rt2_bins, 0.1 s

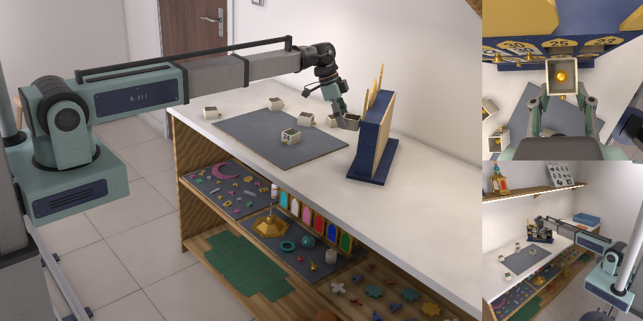R 899 -139 154, 21 -36 -91, -87 -50 0, 45. Base. Camera -218 -1088 801, 52 70 -49, 81 -59 1

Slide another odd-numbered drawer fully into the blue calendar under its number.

0 130 125 128 128 128 128 149 128 128 128
